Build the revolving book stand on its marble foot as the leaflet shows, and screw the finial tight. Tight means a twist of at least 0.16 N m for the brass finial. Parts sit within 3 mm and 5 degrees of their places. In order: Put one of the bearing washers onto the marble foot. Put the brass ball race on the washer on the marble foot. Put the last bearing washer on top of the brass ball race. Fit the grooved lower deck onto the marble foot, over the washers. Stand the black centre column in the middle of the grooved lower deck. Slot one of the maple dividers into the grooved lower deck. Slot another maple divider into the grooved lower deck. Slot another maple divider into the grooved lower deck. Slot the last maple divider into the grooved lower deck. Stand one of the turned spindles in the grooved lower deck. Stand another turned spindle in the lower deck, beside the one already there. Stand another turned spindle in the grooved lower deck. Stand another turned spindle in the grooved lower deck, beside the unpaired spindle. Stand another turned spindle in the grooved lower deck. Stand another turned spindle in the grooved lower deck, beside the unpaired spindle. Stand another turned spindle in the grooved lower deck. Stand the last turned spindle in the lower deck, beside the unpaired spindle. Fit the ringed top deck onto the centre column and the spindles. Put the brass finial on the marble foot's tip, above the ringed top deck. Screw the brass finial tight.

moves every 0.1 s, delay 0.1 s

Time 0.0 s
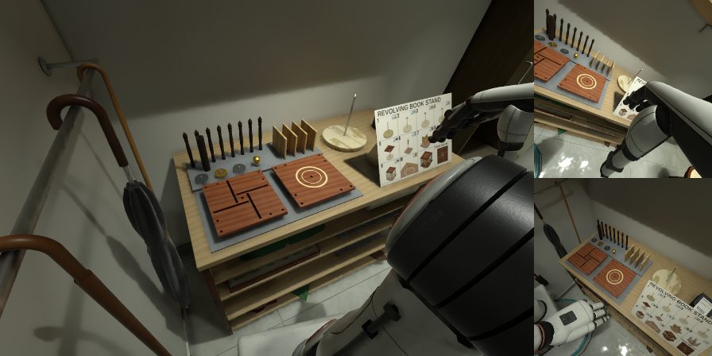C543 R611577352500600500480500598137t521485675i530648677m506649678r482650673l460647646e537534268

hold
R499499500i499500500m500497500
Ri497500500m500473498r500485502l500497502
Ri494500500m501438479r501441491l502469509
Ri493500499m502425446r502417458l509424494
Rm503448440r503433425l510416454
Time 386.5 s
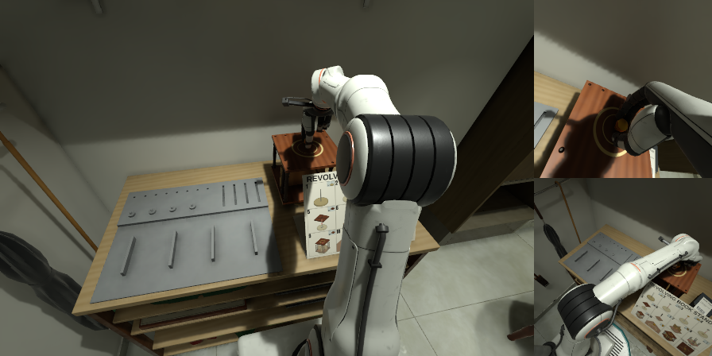C543 R540621435501600499504501600031t522541676i534593678m509593678r486557594l470555585e536541301

R502499499500473501500
R501499500500473501500
R502500500500473502500
R502499499500470502500
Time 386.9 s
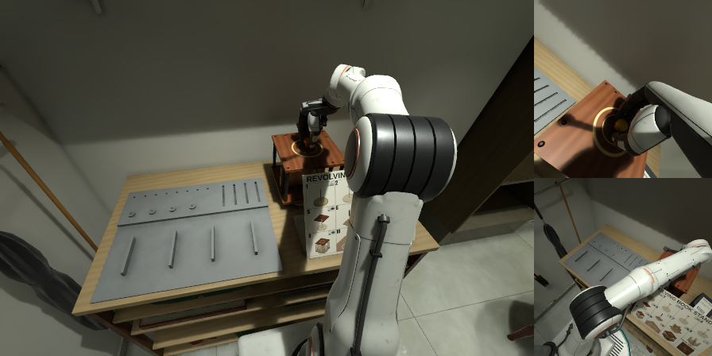C543 R540621435502600499464501593031t522541676i534593678m509592678r486557594l470555585e540544305

R502499499500466502500
R501500500499463501500t500501500i500499500m500499500
R501501500499463501500t500505500i500496500m500496500
R501500499499464501500
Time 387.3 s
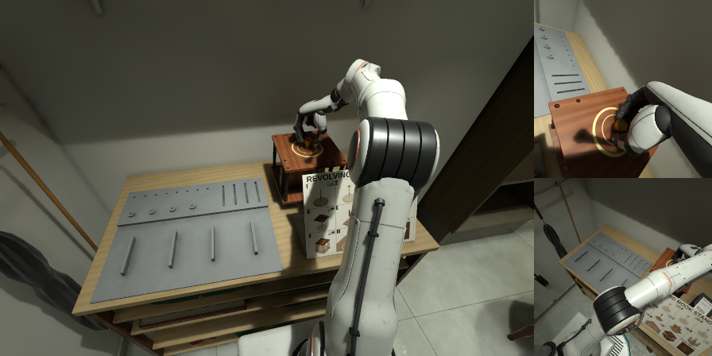C543 R540621435501600501423501564031t522541676i534592678m509592678r486557594l470555585e545552317

R501500499498470501500t500504500i499496500m500496500
R500500499498479501500t500504500i499500500m500501500
R500500498498492501500t500502499i499498499m500499499
R501500497498505501500t500507498i499495499m500497499r500500497l500500498
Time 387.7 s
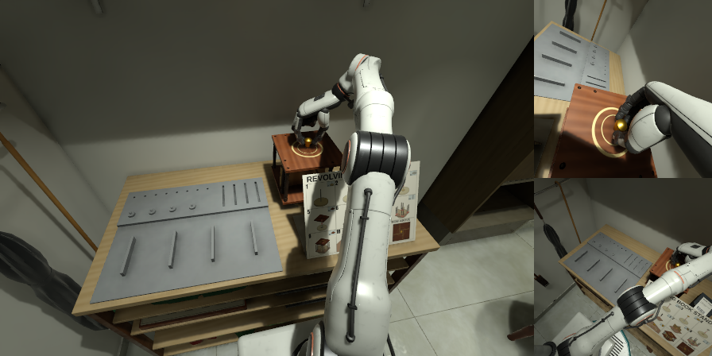C543 R540621436501600501403500525024t522545677i534590678m509589678r486557594l470555585e550566331

R500500498499518500500t501512496i499492498m500493497r500500496l501500496
R500500498500529500500t502513496i499492498m500492497r500500496l501501496
R500499498501534500500r500500496l501501496
R500499497501537499500r500500496l501501496
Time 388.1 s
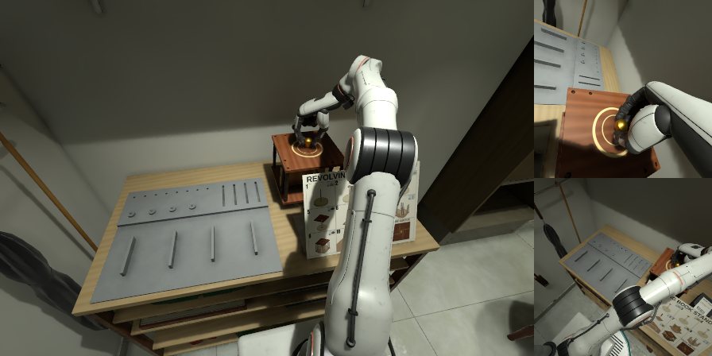C543 R540621435500600499412500547022t521547676i534589678m509589677r486557590l470556581e548559325

R499499497501538499500r500501496
R499498498502535499500r500501496l500501497
R499498498502530499500r499501496l500501497
R500498498501528499500
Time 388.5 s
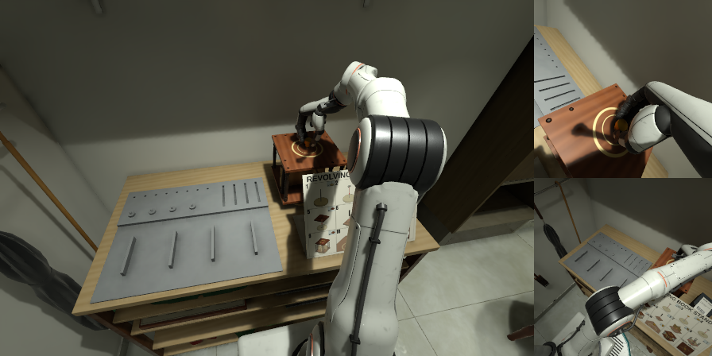C543 R540622435499600499449501586022t521547676i534589678m509589677r486558585l470557577e542546310

R499498498501528499500r499501497l500501497
R499498498501527499500
R499498498501525498500
R499498499500525498500r500502499l500501499
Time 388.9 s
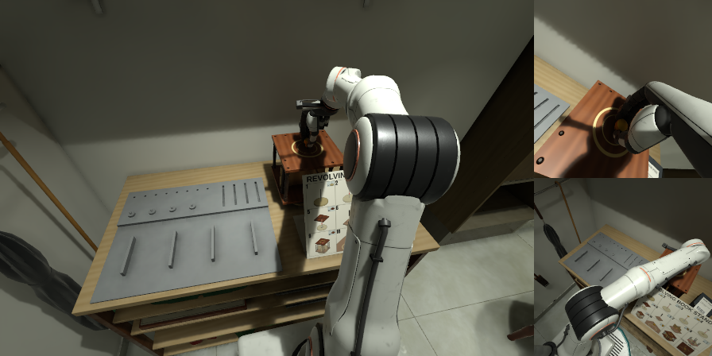C543 R540622435498600499489501599022t521547676i534589678m509589677r486558581l469559573e538542302

R499498499500526499500
R499498499500527499500
R498498499500527499500
R498498499500528498500
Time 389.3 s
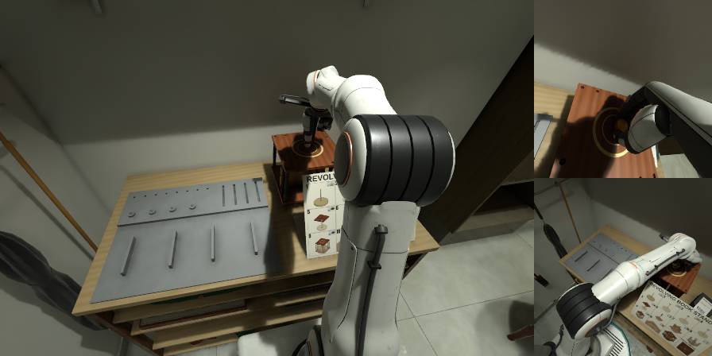C543 R540622435498600499529501596022t521547676i534589678m509589677r486560580l469560572e534541300

R499498499500531498500
R499498500500537499500
R499498500499542499500
R499498500499542499500
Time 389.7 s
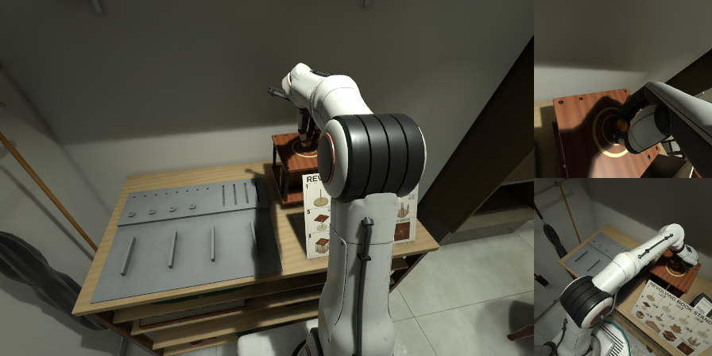C543 R540622435498600501570501571022t521547676i534589678m509589677r486560580l469560572e530544305

R499498500499540498500
R500498500499537499500
R500498500499534499500
R501498500499531499500t502511497i499494498m499494498r500501499
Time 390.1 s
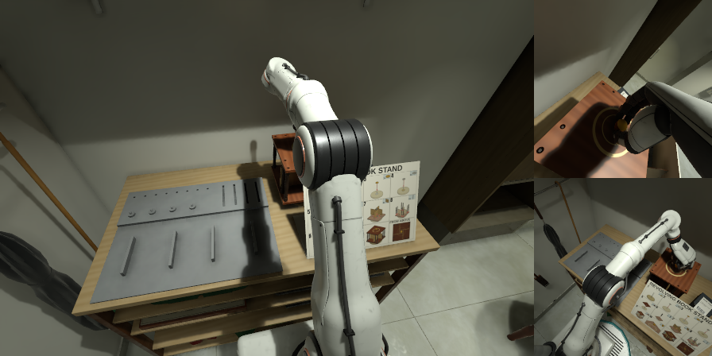C543 R540622435499600501598500519022t522546676i534589678m509589677r486560580l469560572e525555321

R501498499499525500500t501505499i500498499m500498499
R501499499499519500500t500499500i500501500m500501500r500499500
R501499499499511500500i500501500r500499500
Rt500499500i500502500m500502500
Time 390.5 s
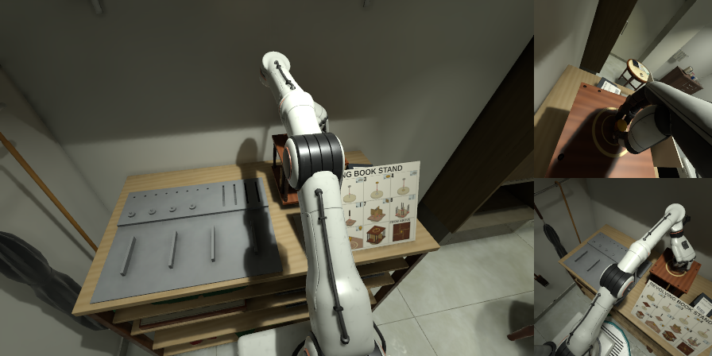C543 R539621436500600501598500480024t521545676i534590678m509589677r486560579l469560572e522569335

Rt500499500i500502500m500502500
hold
hold
Rm500499500
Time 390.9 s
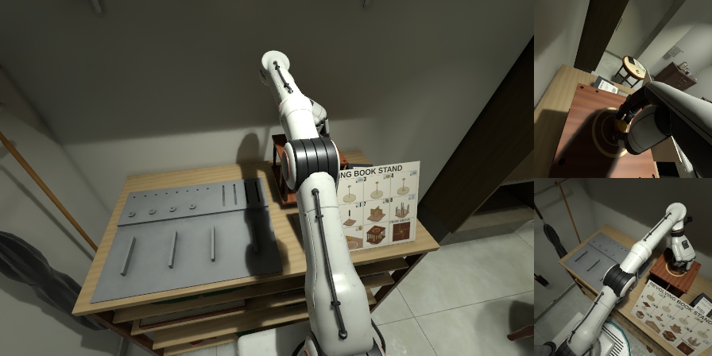C543 R539621436500600500597500477028t521543676i534592678m509592678r486560580l469560572e522572337

Rm500499500
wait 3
R500499498500494500500
R500499498500487500500
R501497498500479500500
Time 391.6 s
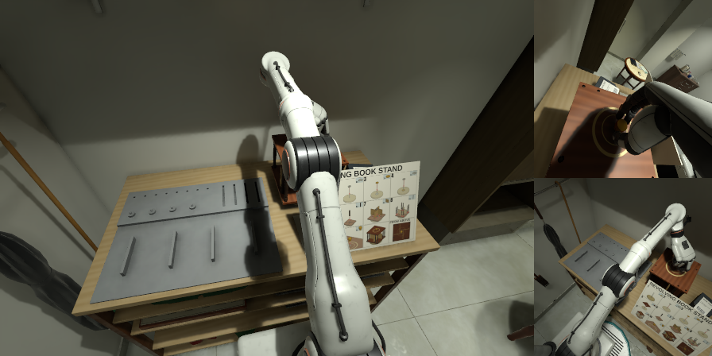C543 R539622435500600500599500483027t521543676i534592678m509591678r486560580l469560572e522570336

R500498499501472500500
R499498498501468501500
R499498498501464501500
R501497498502462501500t500499500m500501500r500500504l500499502
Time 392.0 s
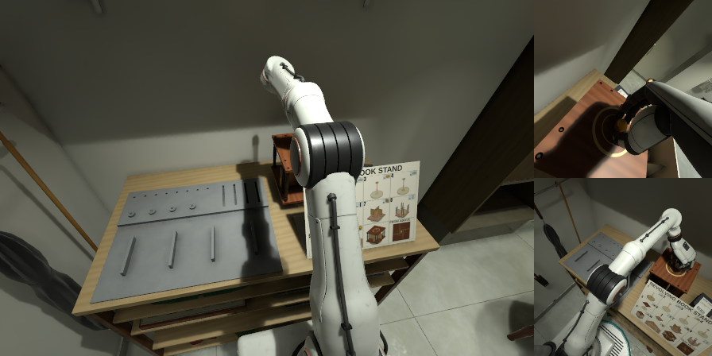C543 R539622435500600498597501526027t521543676i534592678m509591678r486560580l469560572e524556323

R501497498502459501500
R501497498502457501500r500498503l500500503
R501498498502460501500t500499500r500497505l501498507
R501498498502465501500t500499500
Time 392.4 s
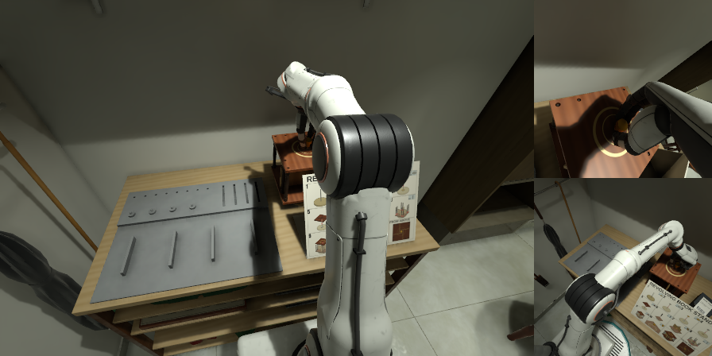C543 R540622435500600498563501577029t521542676i534592678m509592678r486558584l468559575e530544307

R501498498502470501500t500499500l501498504
R502498498502472501500r500500502
R502497498501473501500r500501502
R502498499501474501500
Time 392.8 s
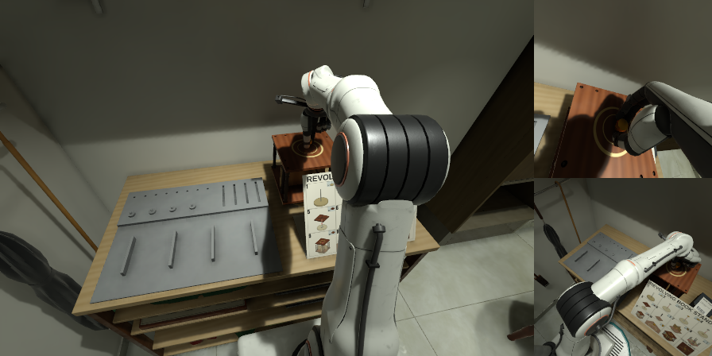C543 R540622435501600499522501598030t521541676i534592678m509593678r486556588l469556581e534541301

R502498499501474502500
R502499499501475502500
R502499499501474501500
R502498499500473501500
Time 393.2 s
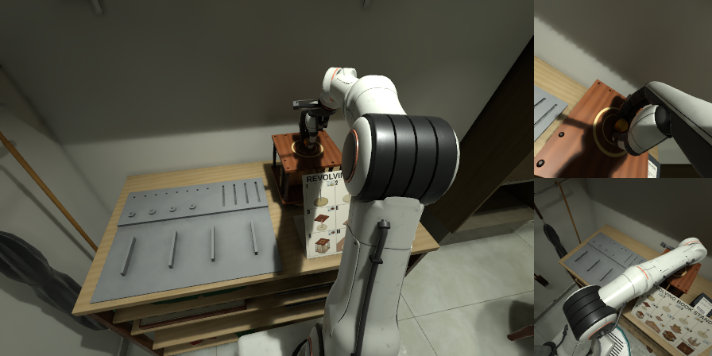C543 R540622435501600499483501599030t521541676i534592678m509593678r486557590l469556581e537542302

R502498499500472502500
R501499500500471502500
R501500500500467501500
R501500499499463501500
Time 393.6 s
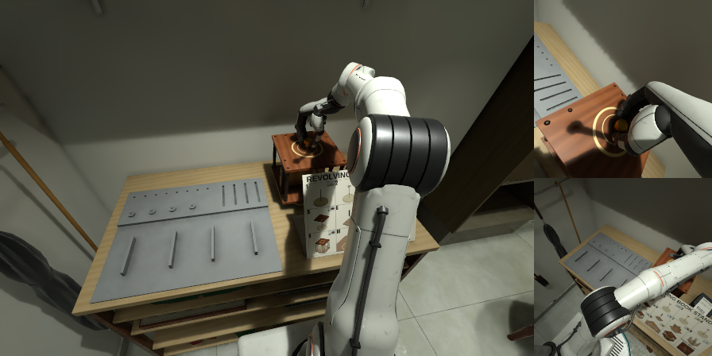C543 R540622435501600500442501582030t521541676i534592678m509593678r486557590l469556581e542546309

R502499499499463501500t500504500i500495500m500495500r500500504l501499504
R501499500499464502500
R501500500499468501500t500504500i500495500m500501500
R501501499498477501500t500503501i499501500
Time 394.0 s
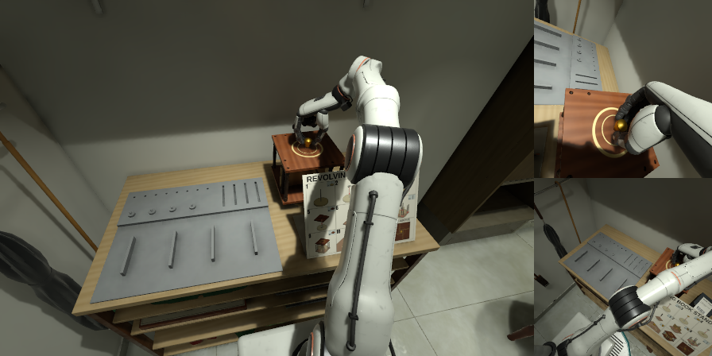C543 R540621436501600501408500539024t521544676i534589678m509590678r486557593l470555584e548558324

R501500498498487501500t500502499i499497499m500497499
R500500498499501501500t501508497i499494498m500493498r499500496l500501497
R500499498499514500500t501510497i499491498m500491498l501500496
R500498498499525500500t501512497i499492498r500500496l501501496
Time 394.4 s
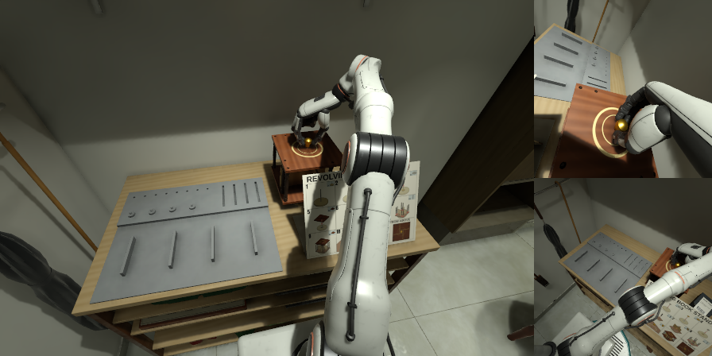C543 R540622435500600500404500529022t521546676i534589678m509590678r486557591l470556583e550566331

R500498498500533500500t502512497r500500496l501501496
R501498497501537499500t502513496r500501496
R500498497502538499500m499493497r500501496l500501497
R500498497502537499500r500501496l500501497
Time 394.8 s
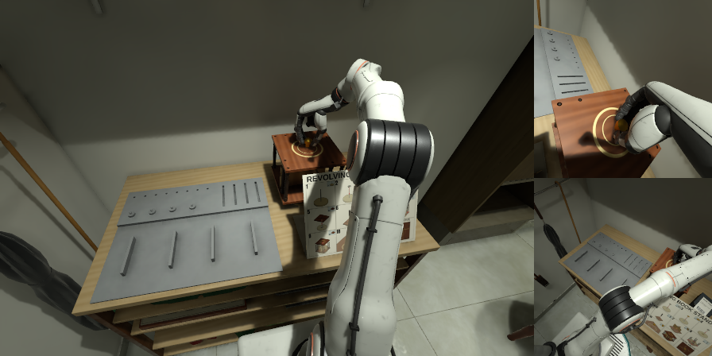C543 R540622435500600498430501571021t521547676i534588678m509589678r486558586l470557578e546553318

R500498498502532499500
R500498498502528499500t502511497m500492497r500501496l500501497
R500497498501527499500
R500498498500527499500
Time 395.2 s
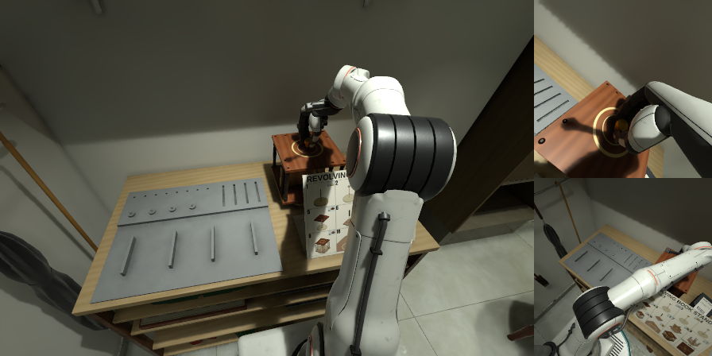C543 R540622435499600499471500596021t521547676i534588678m508589678r486559582l469558574e540544305

R499498498501526498500r499502498l500501498
R499498498501526498500
R499497498500526499500
R499498499500526499500
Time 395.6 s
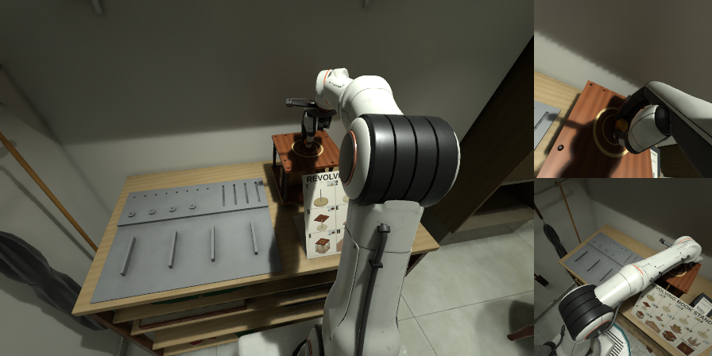C543 R540622435499600499510501599021t521547676i534588678m509589678r486560579l469560572e536541300

R499498499500527499500
R499497499500529499500
R499497499500530498500
R499498499500536498500
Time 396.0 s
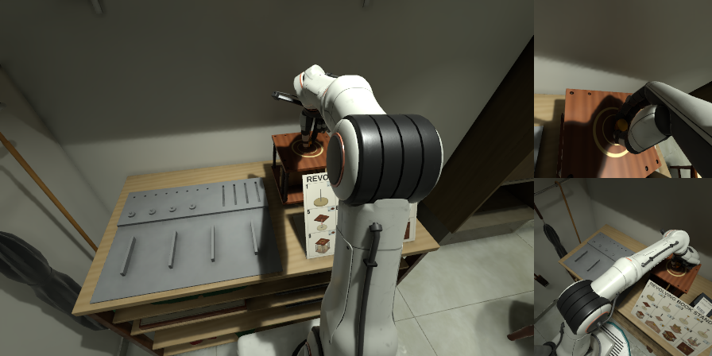C543 R540622435498600500550501586021t521547676i534588678m509589678r486560579l469560572e533542301

R499498500500541499500
R499497500499542499500
R500498500499540499500
R500498500499538499500
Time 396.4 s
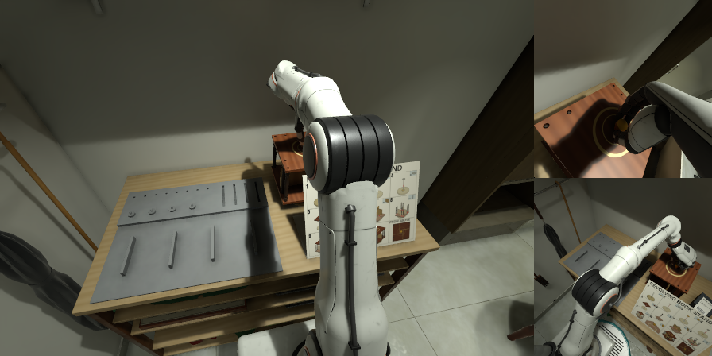C543 R540622435499600501590501543021t521546676i534588678m509589678r486560579l469560572e527547312

R500498499499535499500
R501498499498533499500
R501498499498528499500t501506499i499496499m500497499
R501498499499520500500t500501500i500501500m500501500
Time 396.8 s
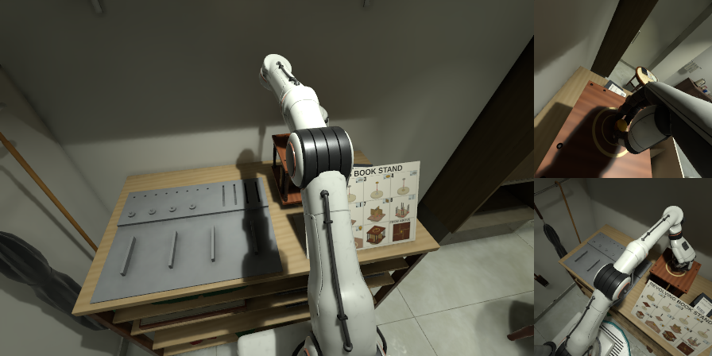C543 R540622435500600501600500492021t522546676i534588678m509588678r486560579l469560572e523561328

R500498499499512500500t500499500m500502500
R500499499499505500500i500502500m500502500
Rt500499500i500502500m500502500
R501500498t500498500i500502500m500502500
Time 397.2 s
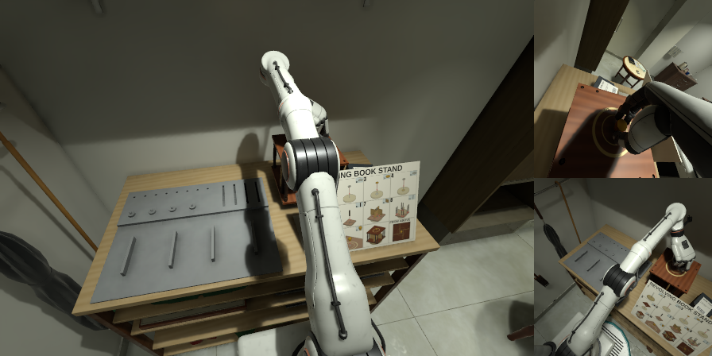C543 R539622436500600500597500477025t521544676i535590678m509591678r486560579l469560572e522572337

Ri500502500
hold
Rt500499500r500497504l500499502
Rt500498500i499500500r500497509l501497508
Rr501499507l500498505
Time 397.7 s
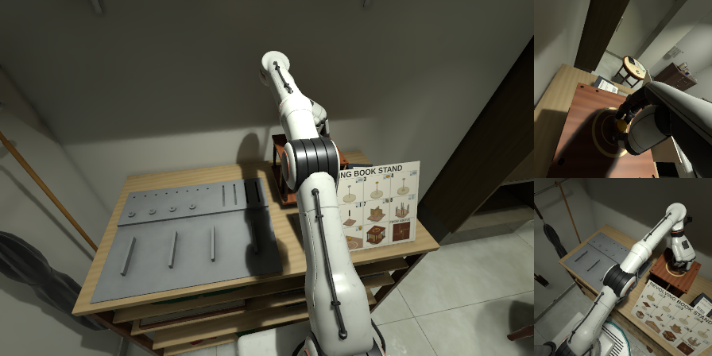C543 R540622436500600500597500477029t521542676i535592678m509592678r486559580l468559573e522572337

Rr500500504l501498507
Rr500500503l501499506
Rl502498504
Rr500500503l501500502
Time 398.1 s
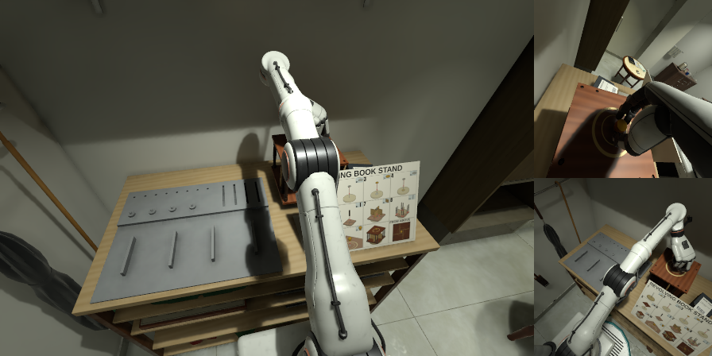C543 R540622436500600500597500477031t521541676i534592678m509592678r486558588l469556582e522572337

R500499499500497500500r500500503l500500501
R500498499500491500500r500500503
R500497499501483500500l500500501
R500498498501476500500
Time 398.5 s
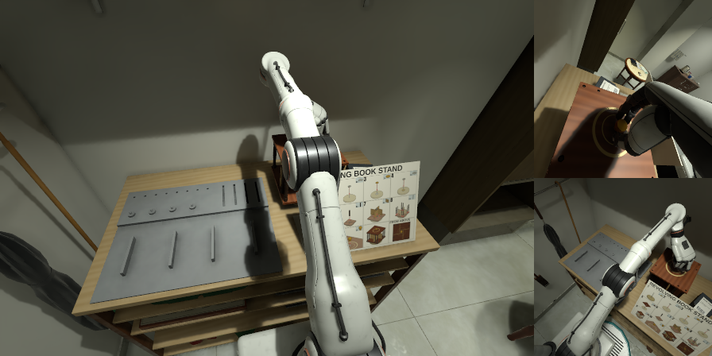C543 R539622436500600499599500483031t521541676i534592678m509592678r486557592l469555584e522569335

R500498498501471500500r500500501
R500498498501466501500
R500498498501463501500
R500498498501461501500
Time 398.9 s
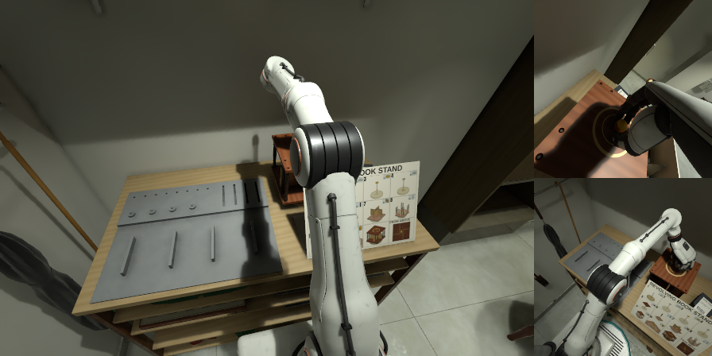C543 R540622436500600499597500526031t521541676i534592678m509592678r486557594l469555585e525554321

R501498498502459501500
R501498498502457501500
R502497497502462501500
R502497498502468501500
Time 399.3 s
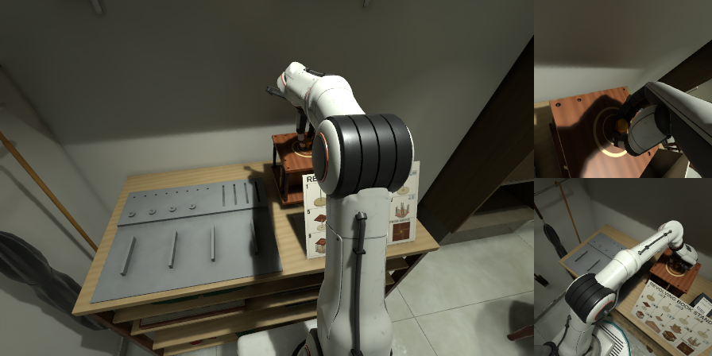C543 R539622435500600498563502577031t521541676i534592678m509592678r486557594l469555585e530544306

R502498498502471501500
R502499498501472501500
R502498499501474501500
R502498499501475501500
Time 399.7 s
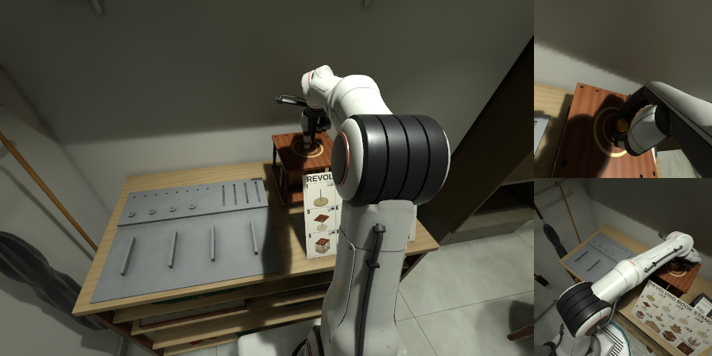C543 R540622435501600498522501598031t521541676i534592678m509593678r486557594l469555585e534541301

R502499499501475501500
R502499499501474502500
R502499499500473502500
R502498500500472501500
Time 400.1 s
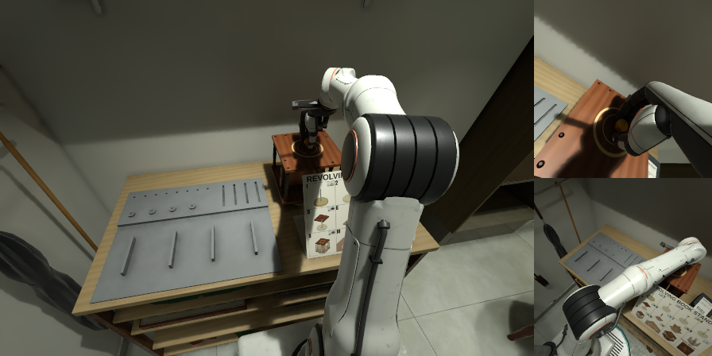C543 R540622435501600499483501598031t521541676i534592678m509593678r486557594l469555585e538542302

R502499500500472501500
R501500499500469502500
R501500499500465502500
R502500500499463501500t500502500i500496500m500497500
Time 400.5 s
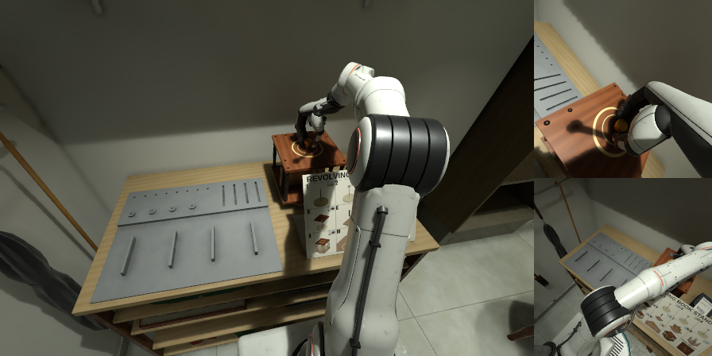C543 R540622435501600500442501582031t521541676i534592678m509592678r486557594l469555585e543547311

R502500500499463501500t500504500i500494500m500495500
R501500499499465501500t500504500i500494500m500495500
R501500499498472501500t500504500i500499499m501500500
R501500498498482501500t500504500m500501500
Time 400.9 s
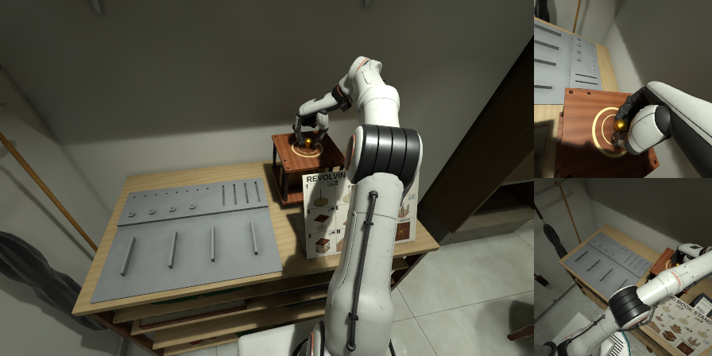C543 R540621436501600502408500539024t521544676i534589679m509589678r486557594l469555585e548560326

R501500498498495501500t501503499i499494499m500497499r500500499l501500499
R500499498498507501500t501508498i499491499m500493498r500500496l501501497
R500499498499520500500t501512496i498488497m500490496l501501496
R501500498500530499500t502513496i498491497r500500496l501501496
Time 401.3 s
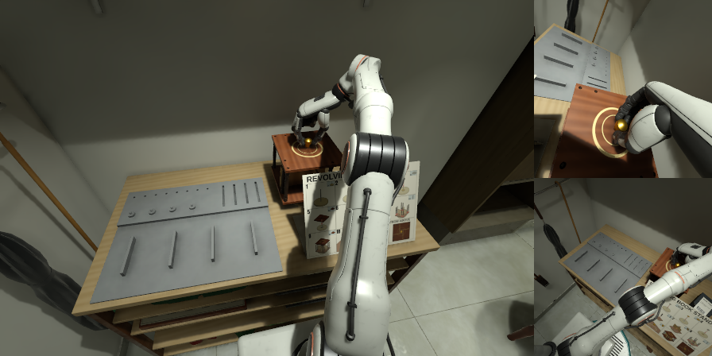C543 R540621435500600500404500529022t521545676i534588679m509589678r486557592l470556584e550566331

R501499497501536499500m499492497r500500496l501501496
R501499497501537500500r500500496
R501498497502537500500r500501496l500501497
R500498498502534499500r500501496l500500497
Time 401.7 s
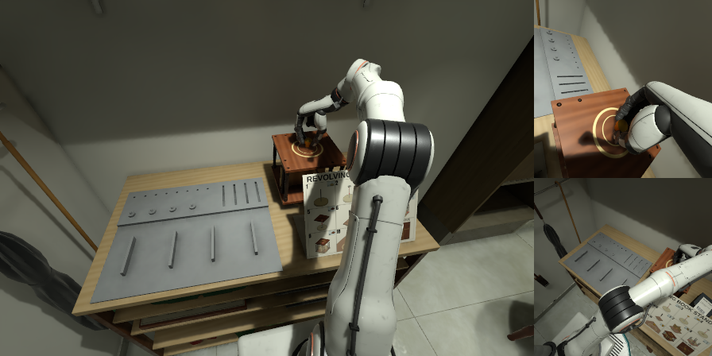C543 R540622435499600498430501571021t520546676i534587678m508588678r486557587l470557578e545551316

R500498498502530498500r499501496l500501497
R500498498501528499500
R500498498501527499500r499501497l500501497
R500498498501526498500
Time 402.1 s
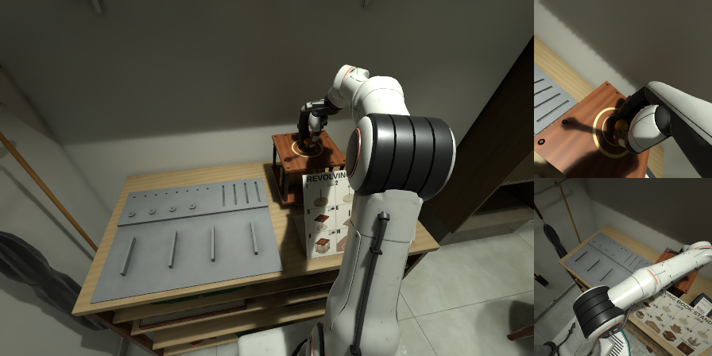C543 R540622435499600499471501596021t521546676i534587678m508588678r486558582l469558575e540544305

R499498498501526498500
R499498498500526499500r500502499l500501499
R499498498500526499500
R499498498500526499500
